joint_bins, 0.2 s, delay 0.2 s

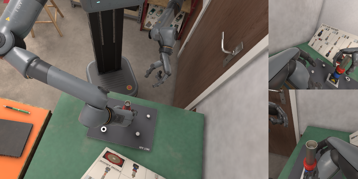R joints 50 55 -62 97 103 -50 -5, 526 -74 126, -43 25 -87, 62 78 -9, 28, tips 17 16 123, 26 77 125, 6 44 75, -13 40 67. L joints -18 43 -36 135 -6 -35 96, 433 80 167, 24 -75 -61, -95 -30 0, 28, tips 17 -16 123, 26 -76 125, 6 -44 74, -13 -40 66. Torso joints 695. Camera 744 -187 864, -37 22 -90, 33 94 10

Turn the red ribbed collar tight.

151 85 124 69 126 67 57 73 128 128 128 128 128 128 128 128 128 128 128 128 128 128 128 128 127 128 128 74 128 128 128 128 128 128 128 128 128 128 128 128 128
